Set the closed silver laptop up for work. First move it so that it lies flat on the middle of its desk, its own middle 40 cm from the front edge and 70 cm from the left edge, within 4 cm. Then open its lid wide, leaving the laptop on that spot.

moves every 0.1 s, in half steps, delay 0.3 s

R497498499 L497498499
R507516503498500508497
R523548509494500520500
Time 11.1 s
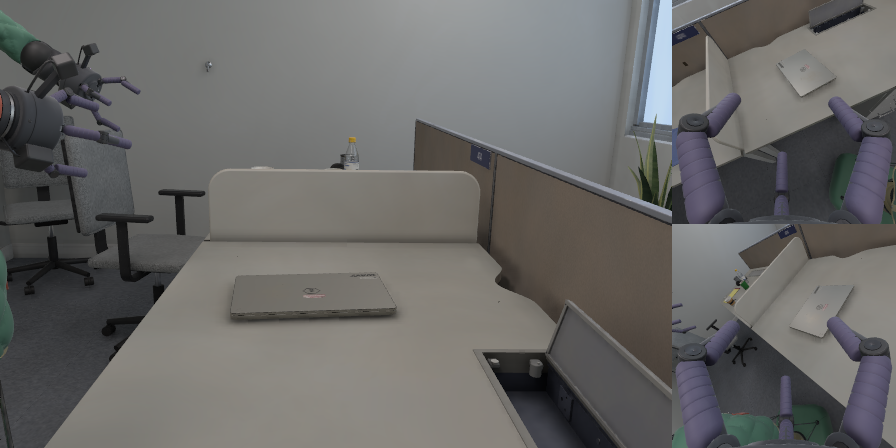C513 R414521464551529581585501447102e350433455 L376515588586546479488478403102e260437567

R539578515491500534500
R549598520490500543494 L499496498
R551610524486500545500
R552618528482502545495
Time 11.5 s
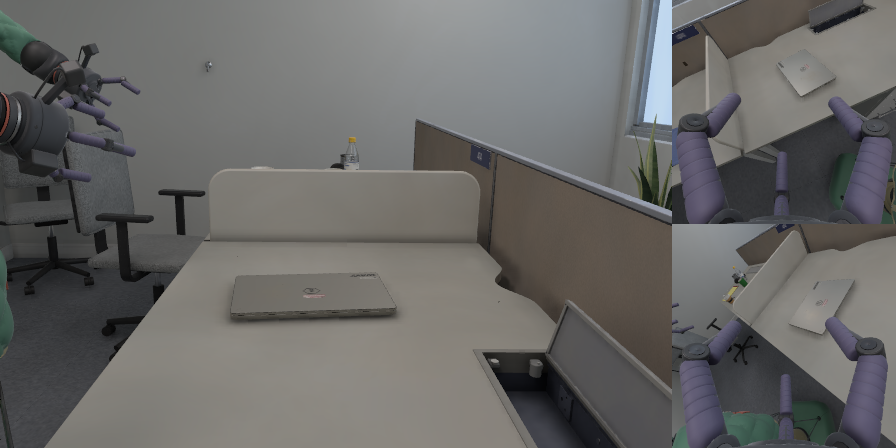C513 R416525464549533581585505447099e351434453 L376515588586546479488478403102e260437567

R550622532478504543500
R550624536475506543494
R550622544473508539500
R552622550470510539494
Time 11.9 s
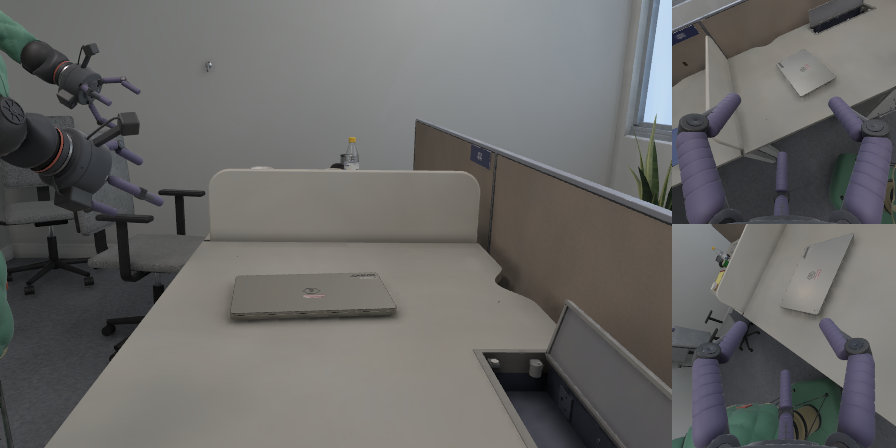C513 R424542468539549578582521446089e359438445 L376515588586546479488478403102e260437567

R552620557469512532500
R552616561465514527494
R552608569465516520500
R551602574465516516494
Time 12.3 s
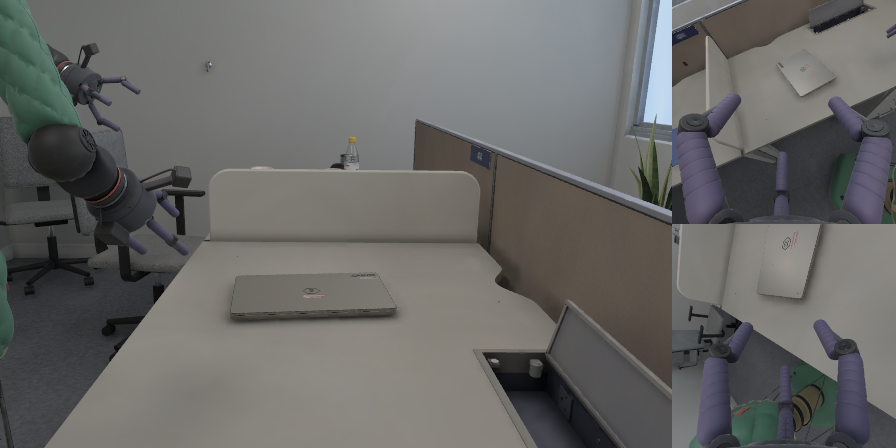C513 R433562475528567569574531440077e372444442 L376515588586546479488478403102e260437566

R552592583463518510500
R552582590463520505493
R551564603465520497500
R547544612467522490494
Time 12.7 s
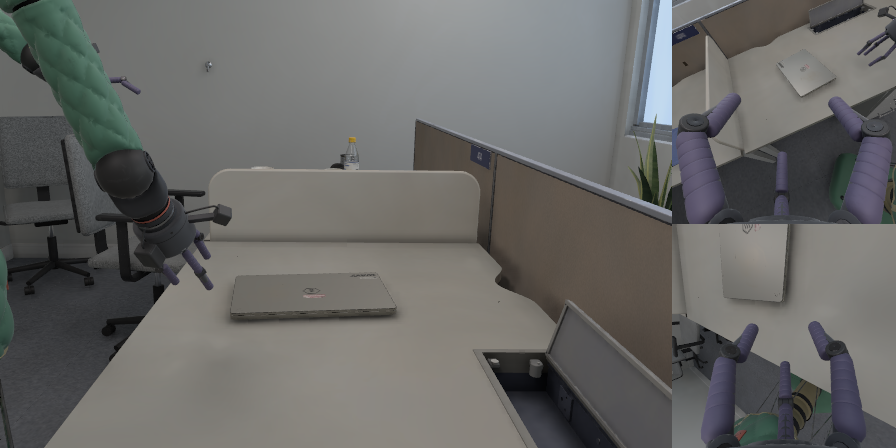C513 R441580486524581554565528430065e385452445 L376515588586546479488478403102e260437566

R542522618471522485500
R536506620475522480500
R529498624479522475495
R525494629483522470500
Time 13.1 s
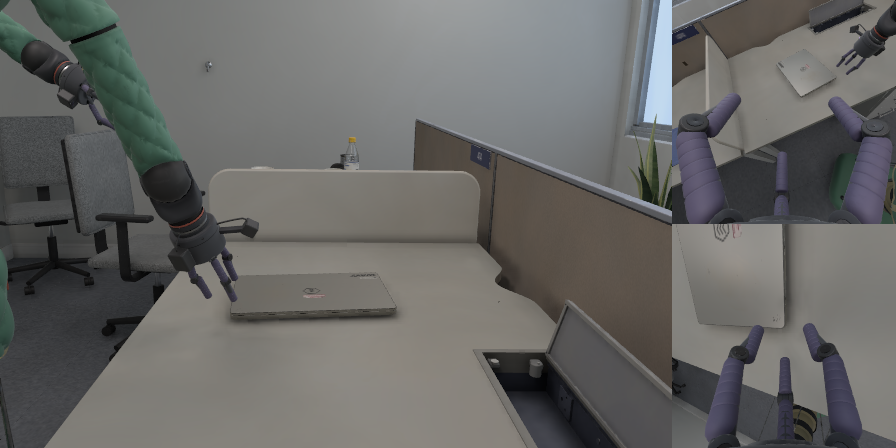C513 R450591502529589535557513419053e395460456 L376515588586546479488478403102e260437566

R518494634488520467500
R512492638495518463500e464570591
R506494640500518460500
R497494641505516456500
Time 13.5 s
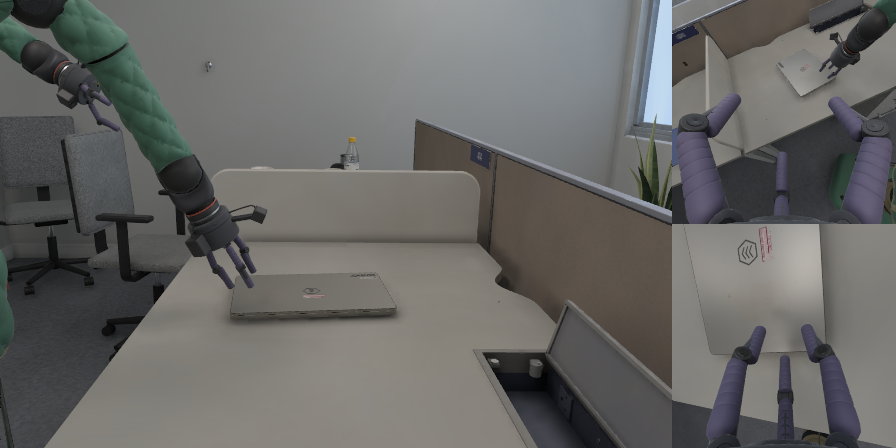C513 R455592521543588520548497412048e391468470 L376515588586546479488478403102e260437566

R487496640509514456500
R477496637514512455500
R472498626516510459500e475568586
R474498603513506465500e484554575
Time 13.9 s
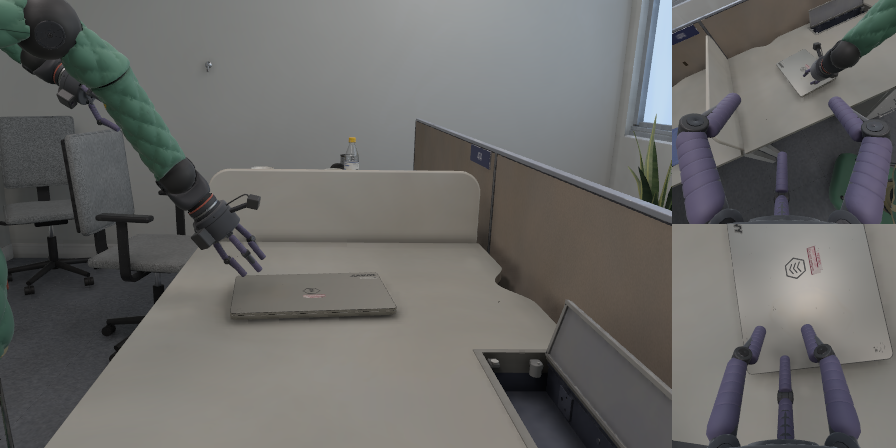C513 R456592543561578514538487408048e386478484 L376515588586546479488478403102e260437566

R481498573510504475500
R489496541507502486500
hold
hold
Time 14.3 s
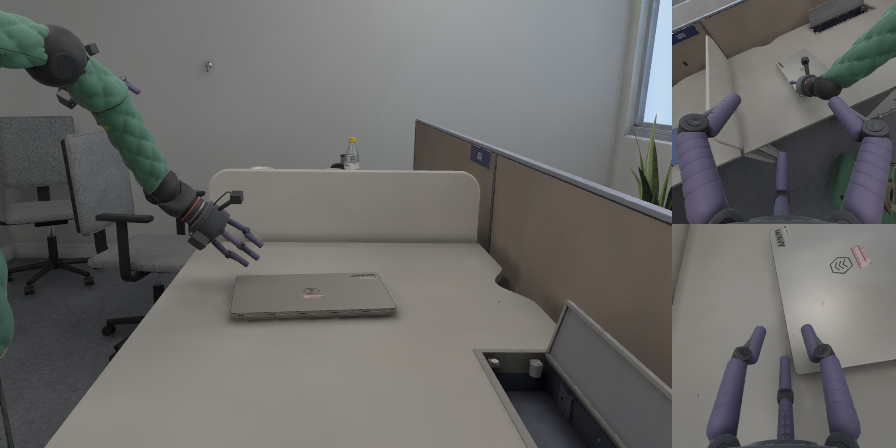C513 R453592562577562515530486406048e382489498 L376515588586546479488478403102e260437566

hold
hold
R499498498
hold
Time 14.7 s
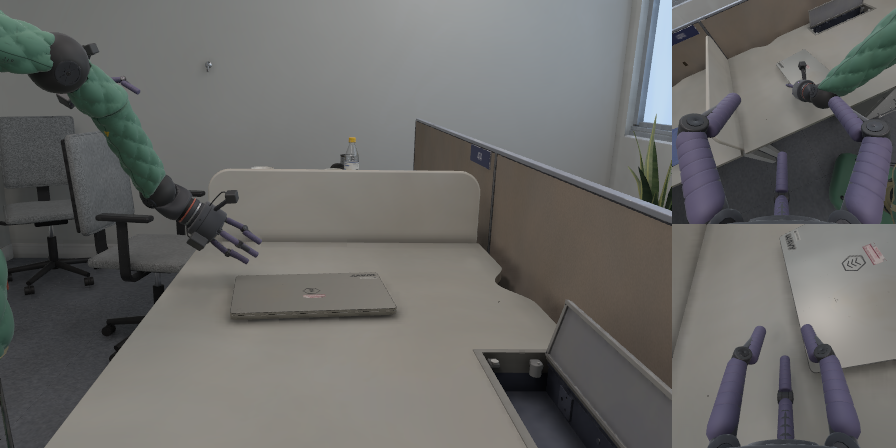C513 R452592566580559516529487405048e381492501 L376515588586546479488478403102e260437566

R498496497
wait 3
R498516494
R500534488499500498500
R501542480
R503536472
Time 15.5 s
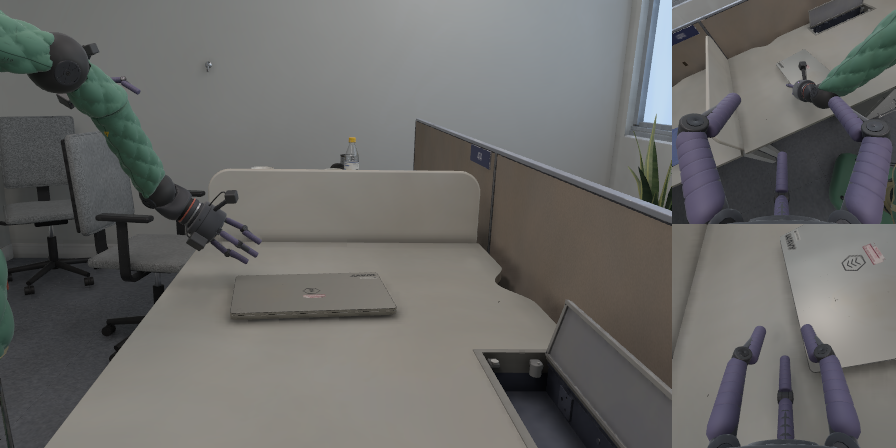C513 R452592565579559516529487405048e381491501 L376515588586546479488478403102e260437566

R502520463e511508488
R498508453499498498500e513492480
R493502445496494498500e513482472
R490498437494492499500e514476467
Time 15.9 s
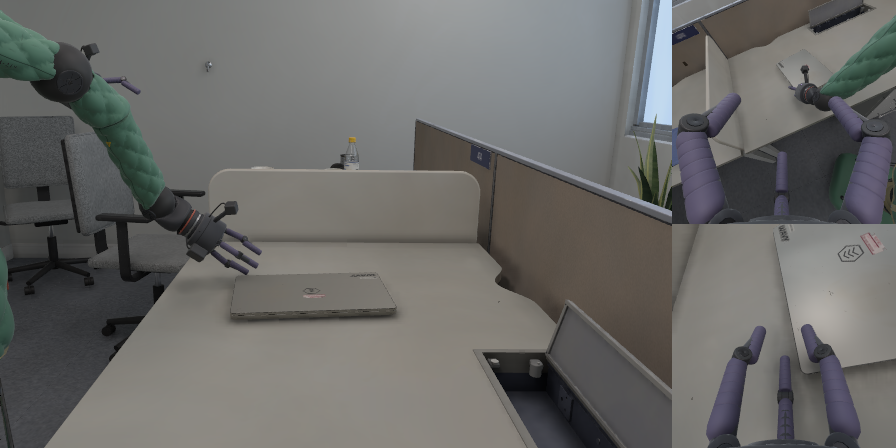C513 R452598563580558515528486405048e382495501 L376515589586546479488478403102e260437566

R488498424490490499500e514472460
R490498411487490499500
R492498407486490497500
R494498403485490495500e509478448
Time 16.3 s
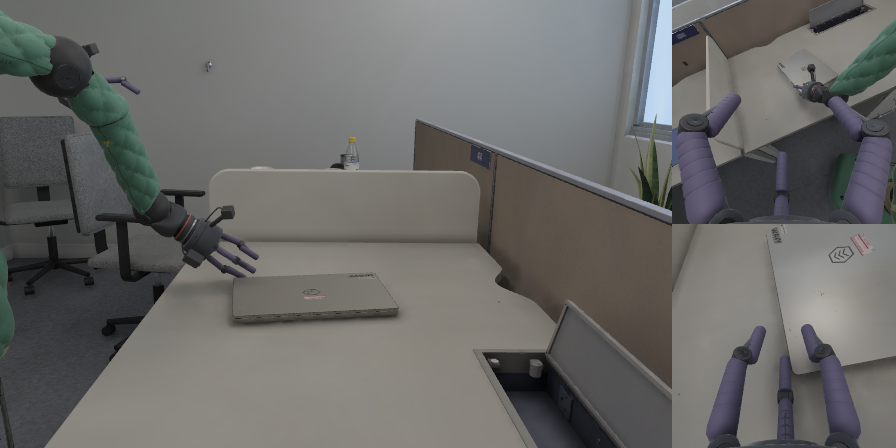C513 R451599556580558518532485406049e383493498 L376515589586546479488477403102e260437566

R499498403482490495500e517478453
R503498402481492496500
R507498405482492495500
R511498404482492495500
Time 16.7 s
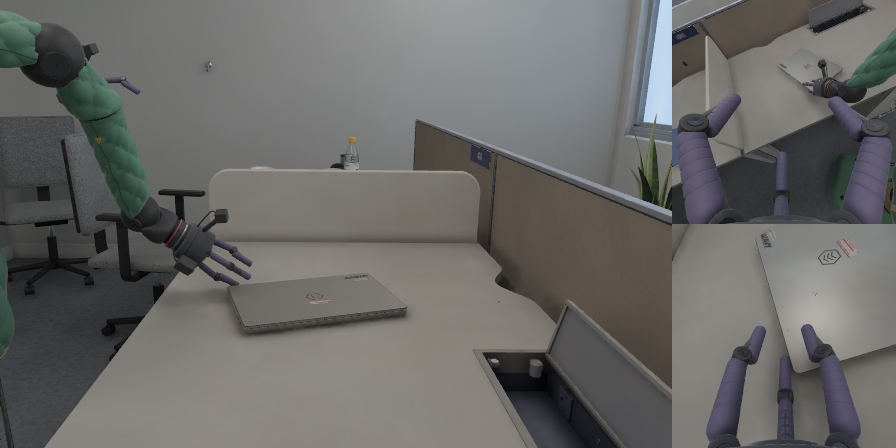C513 R450599543579558520537479410049e384489490 L376515588586546479488478403102e260437566

R517498405482492495500
R522498406482494495500
R527496406481494496500
R532496407481496496500
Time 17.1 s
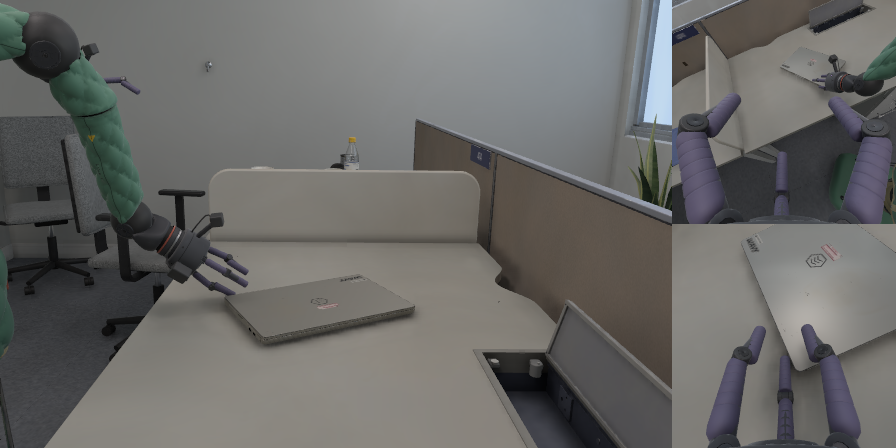C513 R450599529579558519542471414048e386486482 L376515589586546479488478403102e260437566

R538496408482498495500
R543496412
R544496414492500495500
R548496416
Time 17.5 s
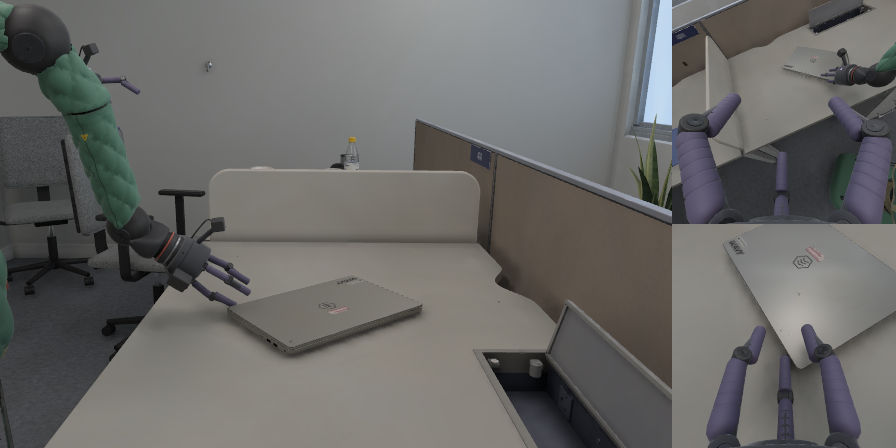C513 R454599516579558517545464418048e386484474 L376515588586546479488478403102e260437566

R551496417496502498500
R554494419
R559494423
R563494425
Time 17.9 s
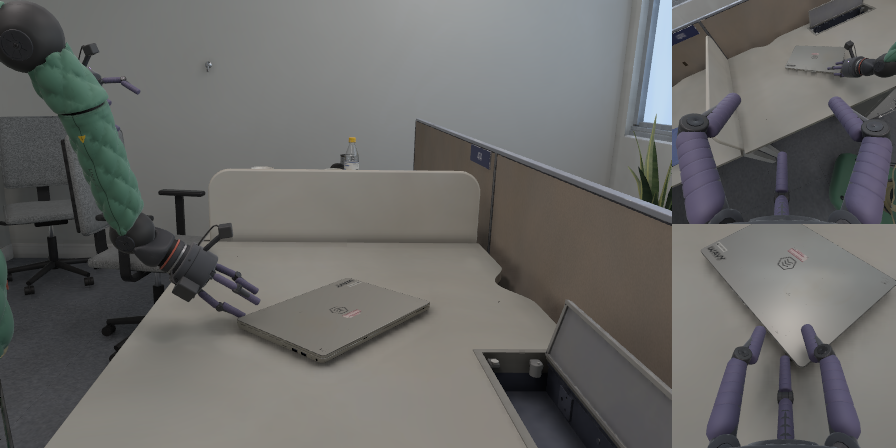C513 R460599503580558516545460420048e387484467 L376515588586546479488478403102e260437566

R560494434
R555494445
R549494454
R541492461498498497500
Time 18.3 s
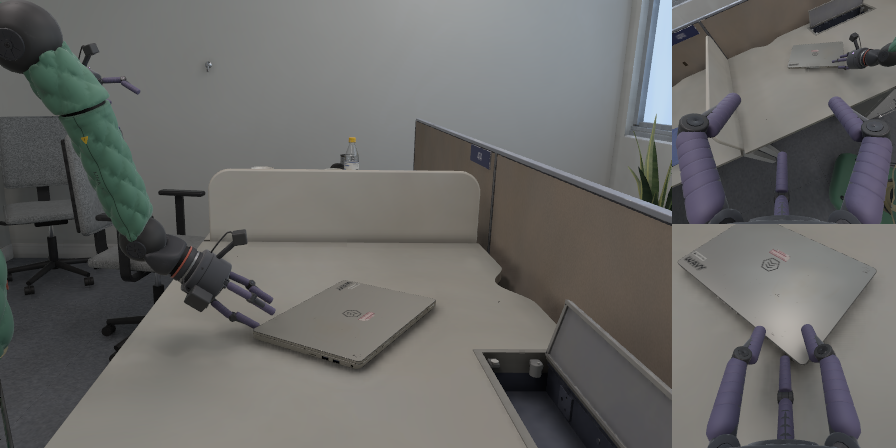C513 R469599492580558515545460420048e389484462 L376515588586546479488478403102e260437566

R515488476
R490480492501500497500
R487462513501504497500
R498448533503508498500
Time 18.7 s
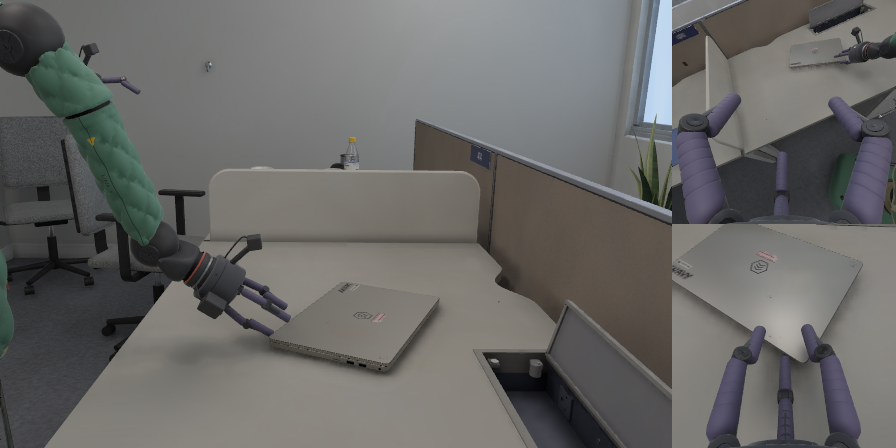C513 R475599485580558515545460420049e391485459 L376515588586546479488478403102e260437566

R523448561506514498500
R548458584510520501500
R561472601513524501500
R567480609513526501500
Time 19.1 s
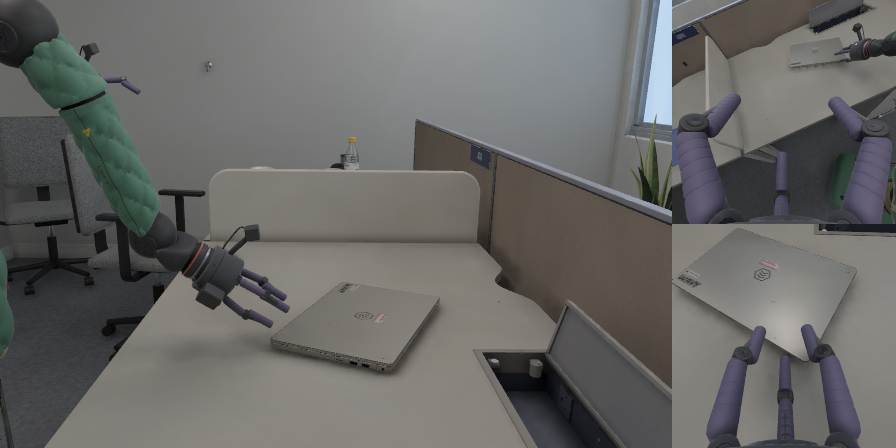C513 R475593487581557514542460419048e389482459 L376515588586546479488478403102e260437566

R566486612513526501500
R567488614513526501500
R567490614514526500500
R567494614514526500500
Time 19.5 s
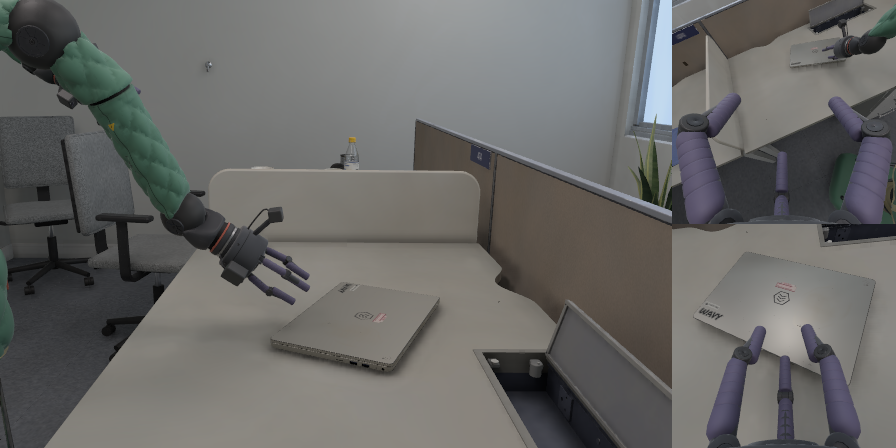C513 R484589503582557507532465412048e393482468 L376515588586546479488478403102e260437566

R565498613514528500500
R566500612514528500500
R566504612514528500500
R566506612514526500500
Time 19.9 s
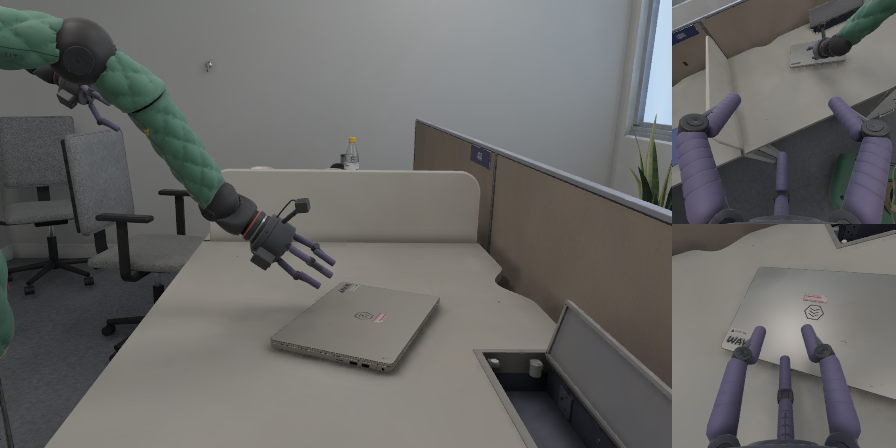C513 R496589520582557500519472406048e400488481 L376515588586546479488478403102e260437566

R563508611512526500500
R562510605512524500500
R552510590512522500500
R542508571509516499500
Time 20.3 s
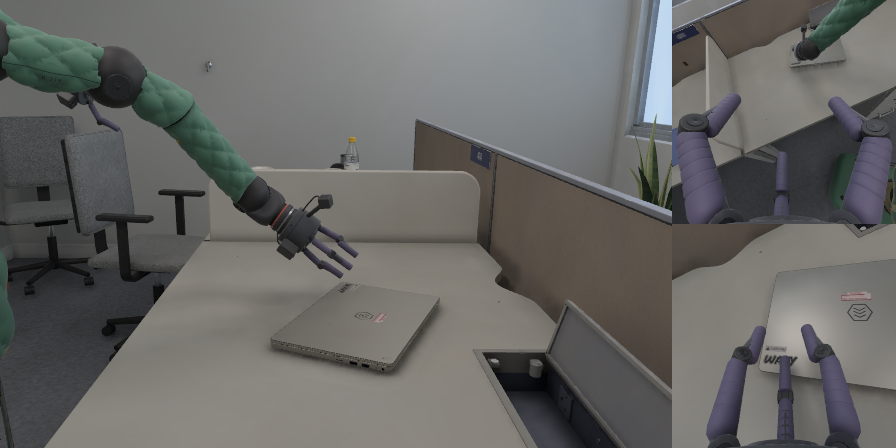C513 R507590538581558491504479402048e407497496 L376515588586546479488478403102e260437566

R525504546506510498500
hold
hold
hold
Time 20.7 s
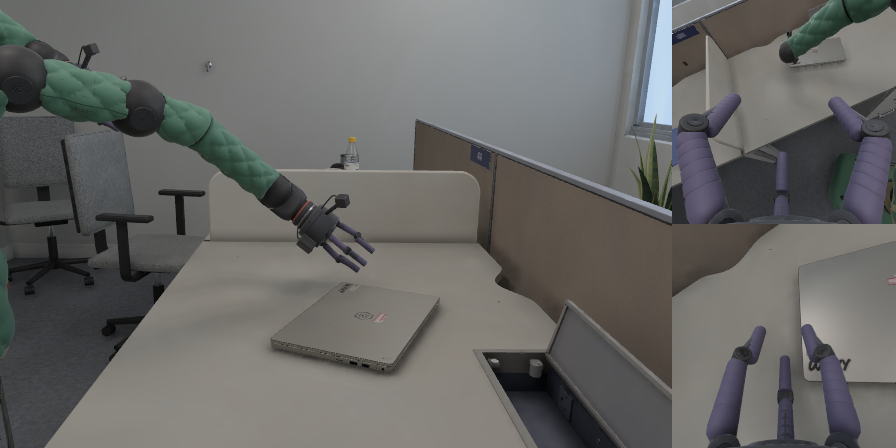C513 R515592552580559485493485401048e410510510 L376515588586546479488478403102e260437566

hold
hold
hold
hold
R496494498
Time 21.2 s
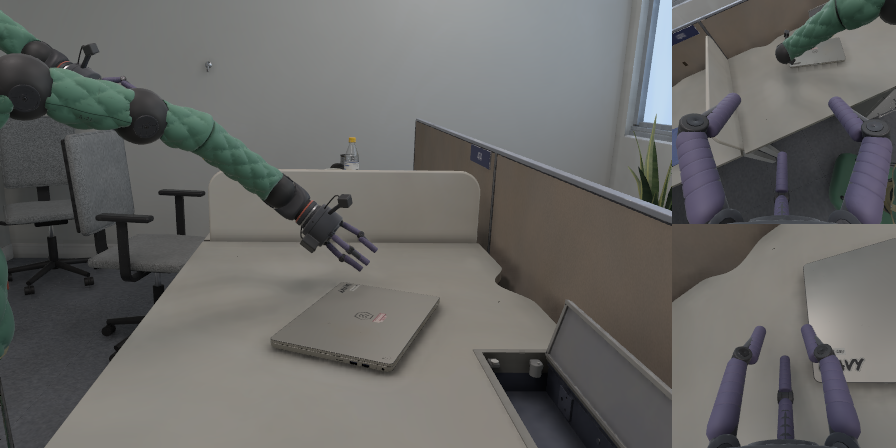C513 R516592554580558485492485401048e410514513 L376515588586546479488478403102e260437566

hold
hold
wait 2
R507510488503510501500
R514526477504518502500
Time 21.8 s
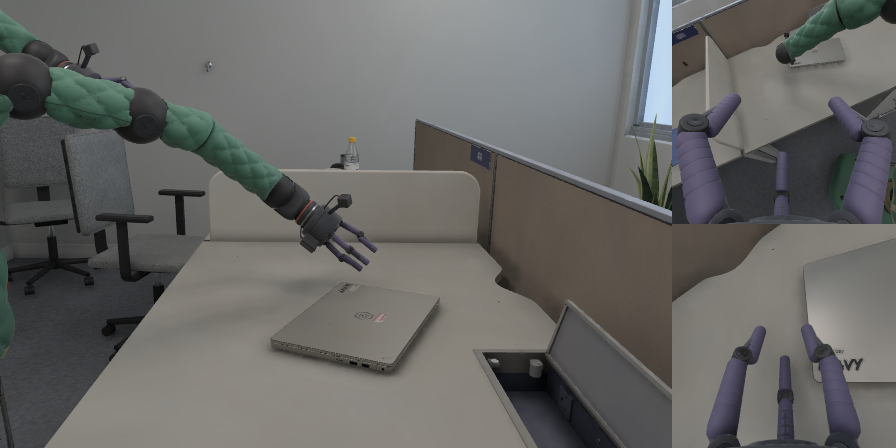C513 R516592554580558485492485401048e410513512 L376515588586546479488478403102e260437566

R517538465504524502500
R514540460504524502500
R504526459503518501500
R493512459
R480500458500500500500
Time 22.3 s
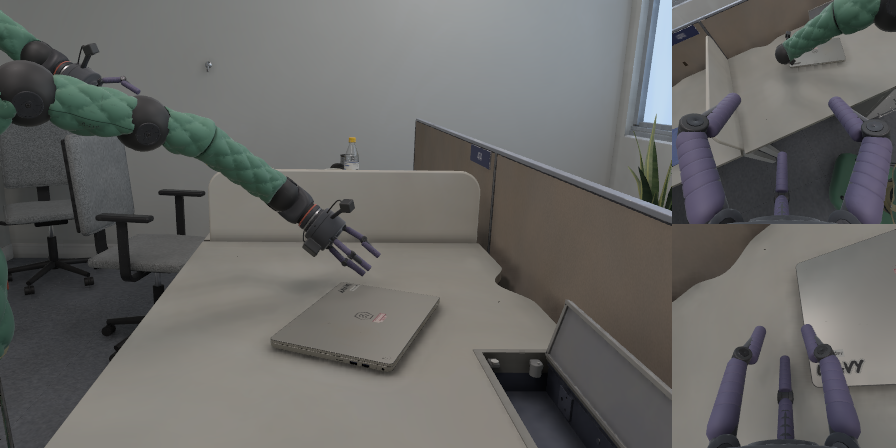C513 R518595552578559480485487402048e411518514 L376515588586546479488478403102e260437566

R470498458500492500500
R460496454499486498500
R451498444497484499500
R443498432497480499500
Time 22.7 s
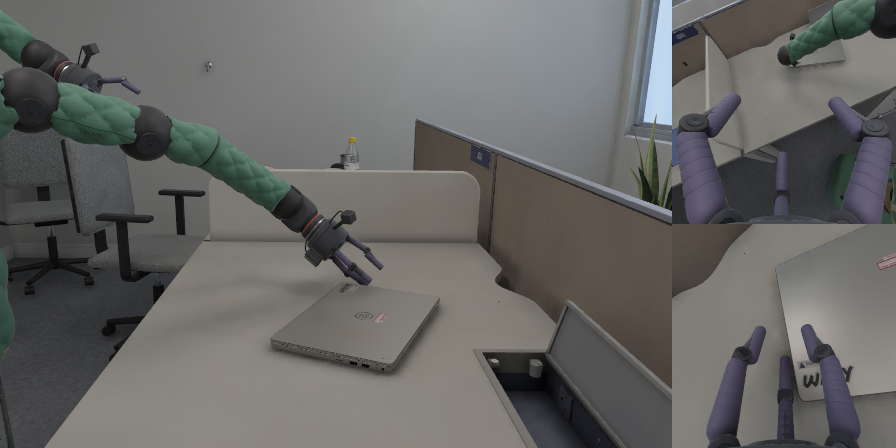C513 R518599545576560475478488403048e412520512 L376515588586546479488478403102e260437566

R440498427497478499500
R440498420496478501500
R441500417494478502500
R442500416494478502500
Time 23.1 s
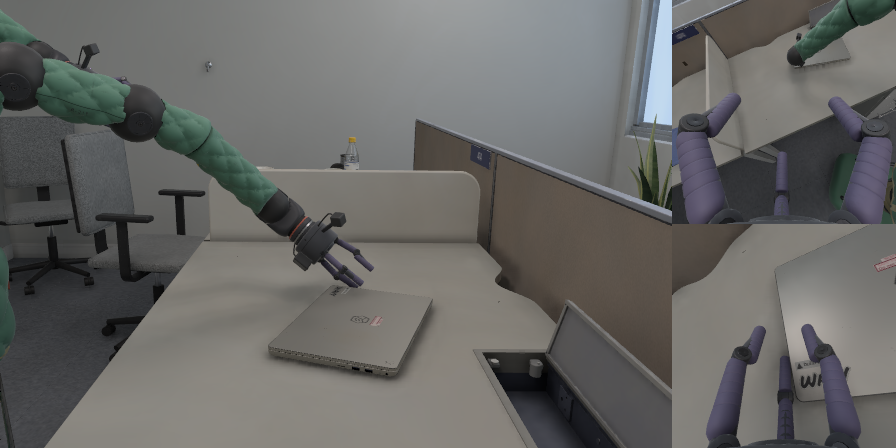C513 R512599540579559482486489402049e410511504 L376515589586546479488477403102e260437566

R448500417494478499500
R453500421494480499500
R458502425494482499500
R466502434493484500500
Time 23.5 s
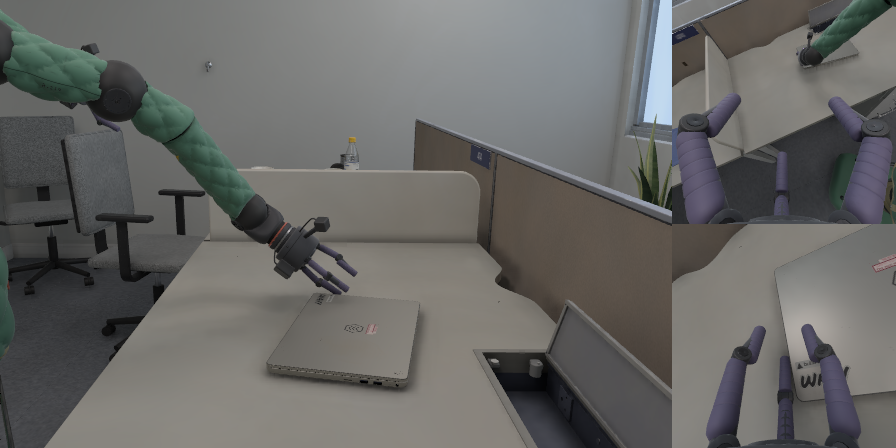C513 R503599529581559492499488401049e406502493 L376515588586546478488478403102e260437566

R472500447493488500500
R481496474
R487486499
R489464502494498502500
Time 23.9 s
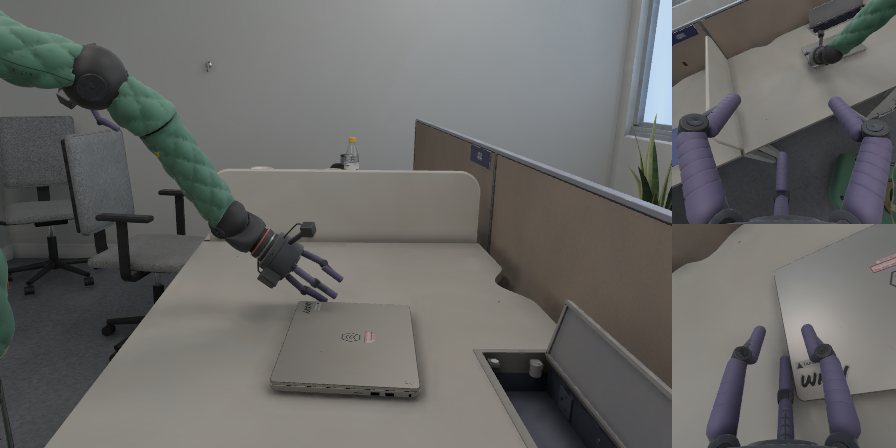C513 R497598520582558500509488401049e402497483 L376515588586546479488478403102e260437566

R486444490493496500500
R473440455490492499500
R460452424486488500500
R450468399483486499500
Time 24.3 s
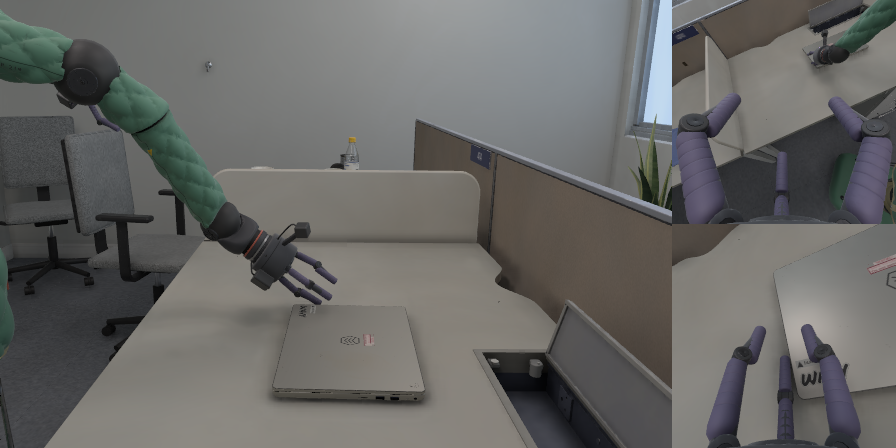C513 R495597517582558502512486402048e401495481 L376515588586546479488478403102e260437566

R447478389480484499500
R444490381480484499500
R446498380478486500500
R446506380480486499500
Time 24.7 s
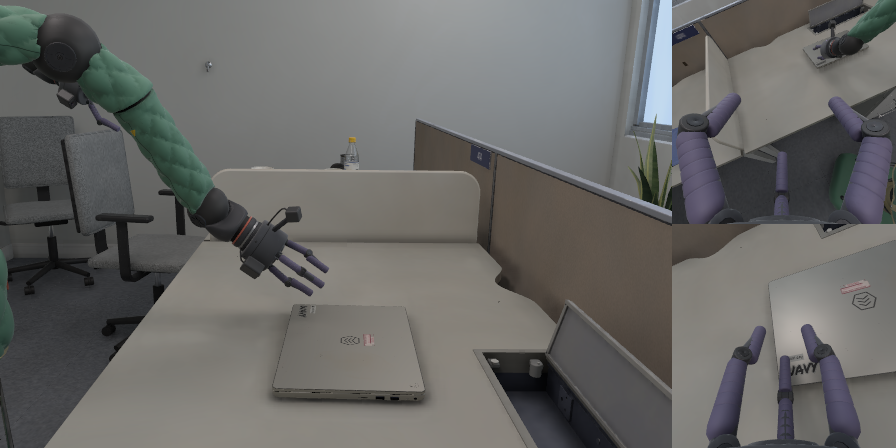C513 R490589508582558502517479404048e396486474 L376515588586546479488478403102e260437566

R446510385480486499500
R453514402483488499500
R462512424487490499500
R475510454493494500500
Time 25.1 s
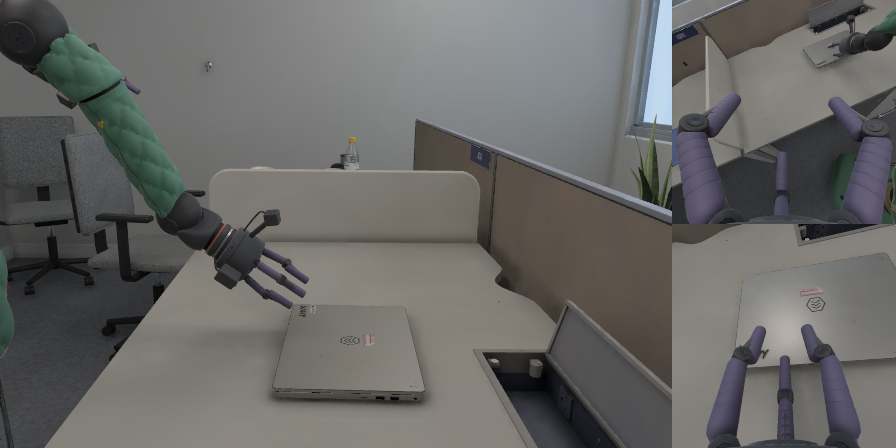C513 R482589490582557503525468409048e389481464 L376515588586546479488478403102e260437566

R486504475
hold
hold
hold
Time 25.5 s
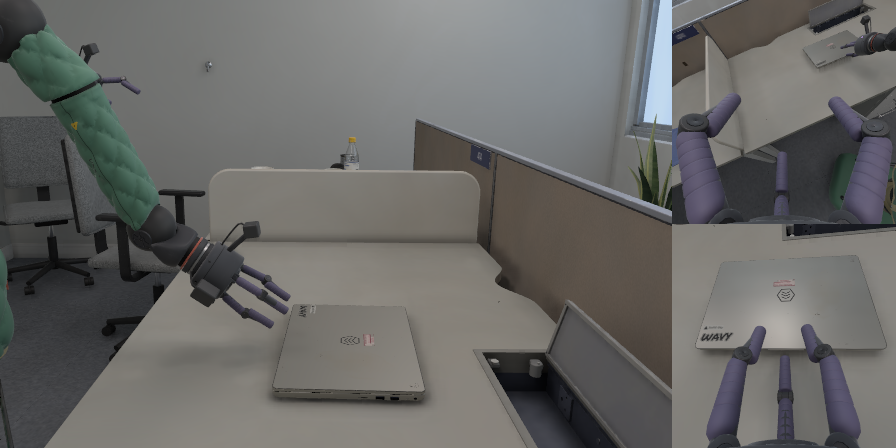C513 R475591476582557504531461413048e385480458 L376515588586546479488478403102e260437566

hold
R505510504
R513524508
R518536512503500501500
R519540511
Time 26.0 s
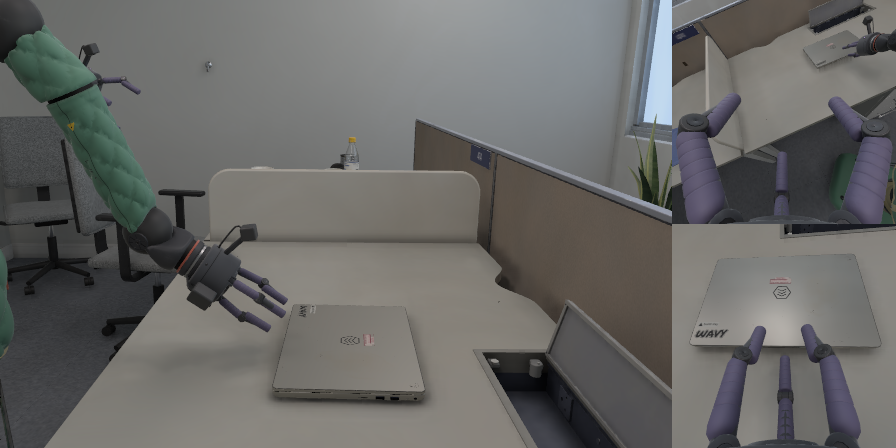C513 R475592475582557503531461413048e385480457 L376515588586546479488478403102e260437566

R520530508
R519520504
R520508501
R519502500
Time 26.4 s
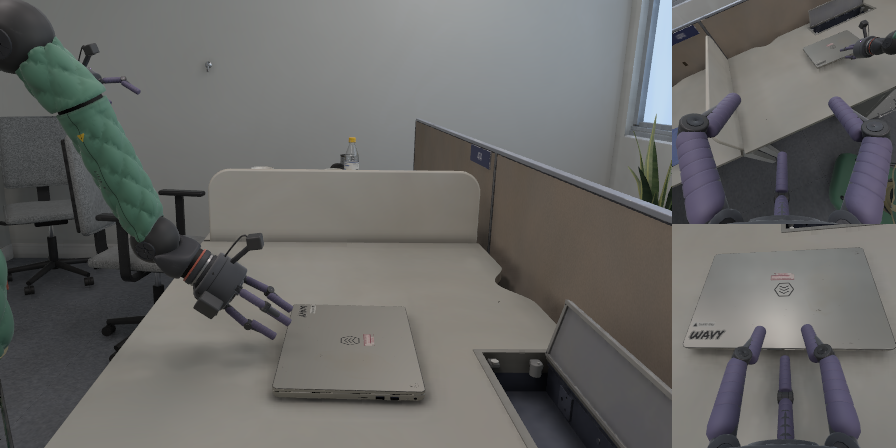C513 R477597477582558504531462413048e388485458 L376515588586546479488478403102e260437566

R516494499
R518486498
R521478499
R521470499
